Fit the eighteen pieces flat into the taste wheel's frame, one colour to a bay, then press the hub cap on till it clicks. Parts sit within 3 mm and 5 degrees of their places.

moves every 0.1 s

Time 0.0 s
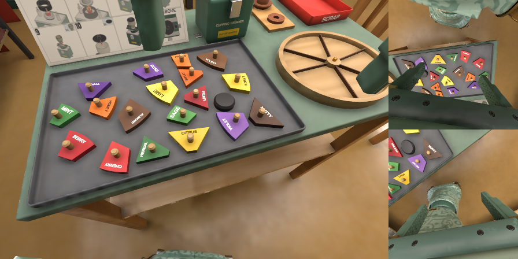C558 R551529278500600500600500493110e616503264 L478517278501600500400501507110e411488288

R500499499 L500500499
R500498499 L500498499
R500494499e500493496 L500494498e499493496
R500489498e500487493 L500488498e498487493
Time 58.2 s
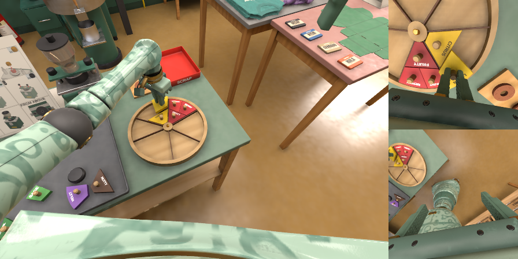C558 R553531305500600500600500493110e613498270 L464639366500600501418500557013e432582301

L500502500499499501500
L500503500
L500504500
L500504500
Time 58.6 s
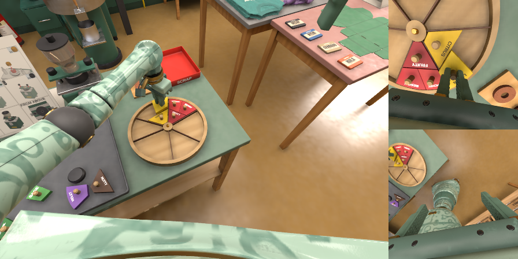C558 R553531305500600500600500493110e613498270 L464640366499600500418499557013e433581302

L500504499
L500504499
L500505500
L500504500
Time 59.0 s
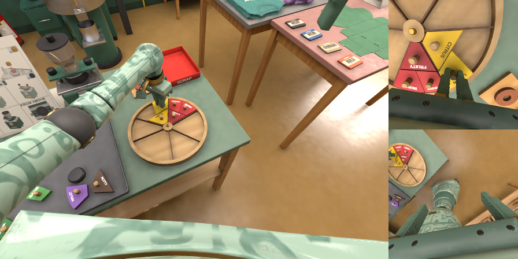C558 R553531305500600500600500493110e613498270 L464643366499600500418499557013e434582302

L500503500
L500502499
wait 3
L500500500500500500512
hold
hold
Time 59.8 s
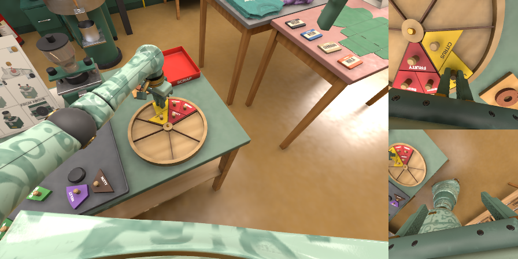C558 R553531305500600500600500493110e613498270 L464643366499600500418499557013e434582302

hold
hold
hold
hold
hold
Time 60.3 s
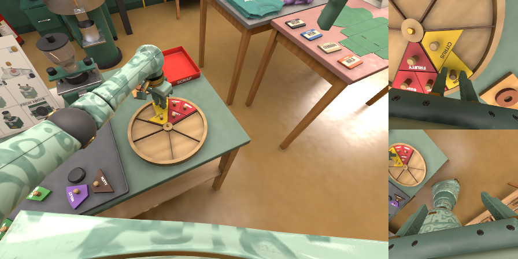C558 R553531305500600500600500493110e613498270 L464643366499600500418499557025e434582301

L500497499
L499491499
L499485499
L499479499500501500500
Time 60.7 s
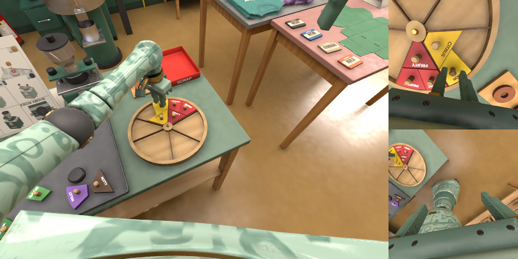C558 R553531305500600500600500493110e613498270 L464639366499600500418499557025e433582301

L493480495500503500500
L482487489500506500500
L468494479500511500503
L454499470499516500500
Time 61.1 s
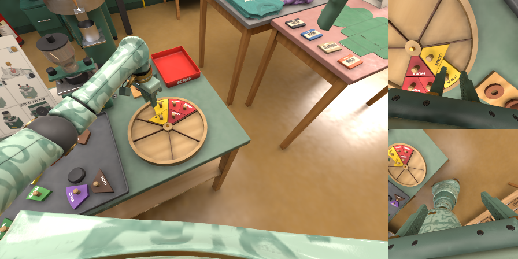C558 R553531305500600500600500493110e613498270 L454634360499600501425499566028e423584298

L444501464499519500500
L440501461499521500500
L439502459499522500500
L439502459499522500500
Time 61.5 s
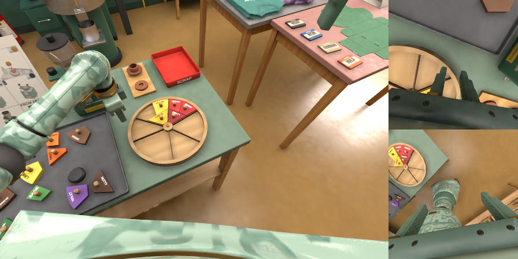C558 R553531305500600500600500493110e613498270 L433634346499600501445499584028e399587283

L437502459499522500500
L437501459499522500500
L437502458499522500500e457479449
L437502458499522500500e462474449
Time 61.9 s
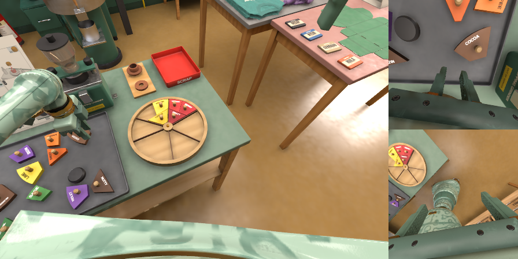C558 R553531305500600500600500493110e613498270 L407634329500600501475499597028e379580263

L437502458500522500500e465467450
L439501460500521500500e471462455
L441500462500520500500e479466458
L445500465500519500500e490481461
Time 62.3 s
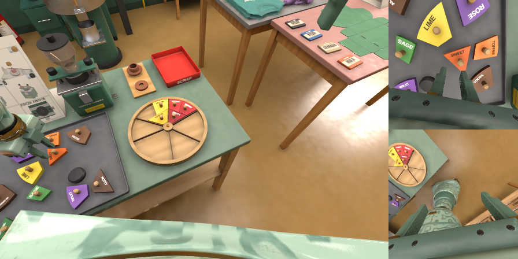C558 R553531305500600500600500493110e613498270 L378634311500600501510499599028e366566243

L452500468500517500500
L461501474500513501500
L473502482500509501500
L485504490499505501500
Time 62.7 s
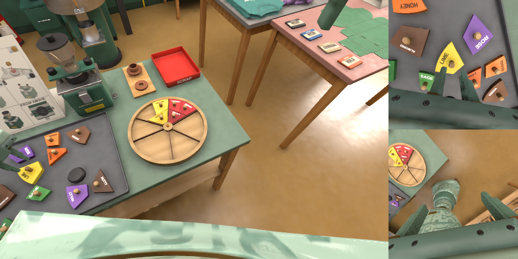C558 R553531305500600500600500493110e613498270 L363634302501600501528499596028e366565230

L494504495
hold
L500501499500500500500
hold
hold
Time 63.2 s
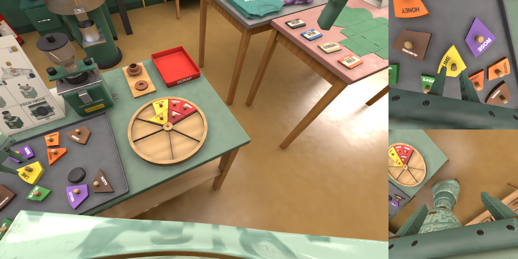C558 R553531305500600500600500493110e613498270 L362635301500600500529500596028e366566230

hold
L500503500
L500506500
L501512501
L502517501
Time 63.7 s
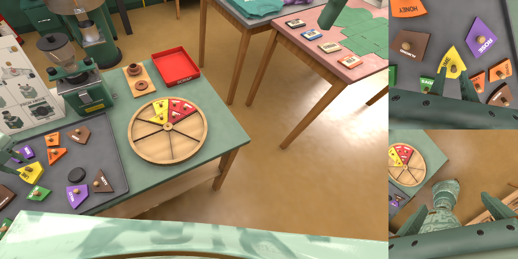C558 R553531305500600500600500493110e613498270 L363638301500600500529500596028e367567230

L501517500
L500513500
L500508500
L500504500500500500472
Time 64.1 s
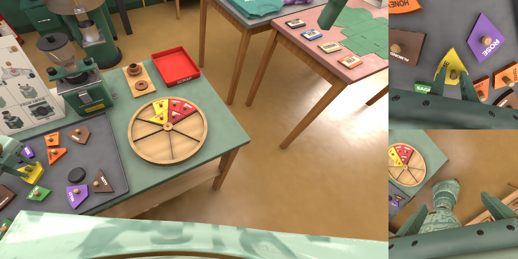C558 R553531305500600500600500493110e613498270 L363644301500600500529500596028e368570231

hold
hold
hold
L501499500
L501494499
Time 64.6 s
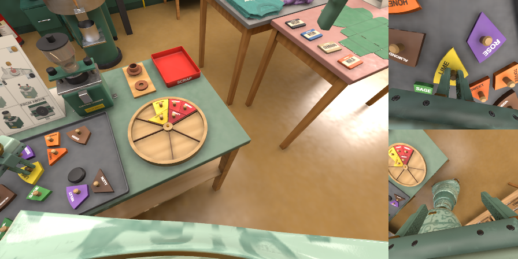C558 R553531305500600500600500493110e613498270 L363645301500600500529500596013e368570232

L500488499
L500478499
L500471500
L506471503500504500500
